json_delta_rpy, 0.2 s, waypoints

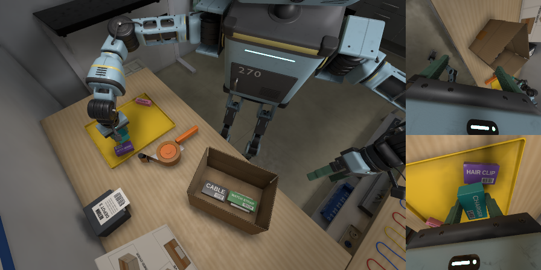R 480 -513 83, -8 -15 -99, 91 -42 -1, 49. L 448 269 246, 22 -41 -88, 42 -78 47, 108. Base. Camera 746 -13 782, -49 -18 -85, -36 93 0

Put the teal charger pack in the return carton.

{"right": {"position": {"x": 13.9, "y": 52.3, "z": 35.1}, "rotation": {"roll": 3.5, "pitch": -0.6, "yaw": 3.5}, "grip": 0.40}, "left": {"position": {"x": 0.2, "y": 0.2, "z": -0.4}}}
